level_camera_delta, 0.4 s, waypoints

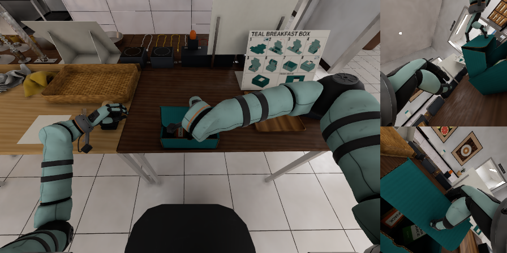R 15 392 333, 0 96 29, 0 -29 96, 53, tips 13 6 104, 17 72 105, 3 72 105. L -254 418 348, 59 64 49, -49 77 -41, 7, tips 13 -29 105, 18 -49 105, 3 -49 105. Base. Head 0 47. Camera 1351, 0 82 57, 100 0 0

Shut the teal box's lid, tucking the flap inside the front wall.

R500532490522500500495t500503501i500498500m501498500 L500500501500500500499t500500500i500500500m500501500 B500500500
